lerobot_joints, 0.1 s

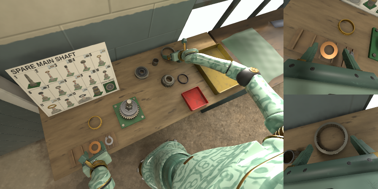R joints 72 42 -80 64 53 -48 -115, 709 -371 38, 67 -12 -73, -17 -99 0, 110. L joints 59 80 -85 129 32 -58 -86, 454 346 57, 66 -1 -75, 0 -100 1, 72. Torso joints 289. Base. Camera 369 205 783, 25 -28 -93, -56 -82 10
{"right_j1.pos": 72.0, "right_j2.pos": 41.7, "right_j3.pos": -79.7, "right_j4.pos": 64.4, "right_j5.pos": 53.1, "right_j6.pos": -47.8, "right_j7.pos": -115.1, "right_grip.pos": 100, "left_j1.pos": 58.6, "left_j2.pos": 80.2, "left_j3.pos": -85.4, "left_j4.pos": 128.7, "left_j5.pos": 31.5, "left_j6.pos": -57.6, "left_j7.pos": -85.9, "left_grip.pos": 65, "t1.pos": 289.0, "forward.pos": 0.0, "left.pos": 0.0, "turn_left.pos": 0.0}

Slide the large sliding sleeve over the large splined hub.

{"right_j1.pos": 71.4, "right_j2.pos": 39.2, "right_j3.pos": -80.0, "right_j4.pos": 59.5, "right_j5.pos": 52.3, "right_j6.pos": -44.7, "right_j7.pos": -117.0, "right_grip.pos": 100, "left_j1.pos": 58.6, "left_j2.pos": 80.2, "left_j3.pos": -85.4, "left_j4.pos": 128.6, "left_j5.pos": 31.5, "left_j6.pos": -57.6, "left_j7.pos": -85.9, "left_grip.pos": 65, "t1.pos": 289.0, "forward.pos": 0.1, "left.pos": 0.1, "turn_left.pos": 0.0}
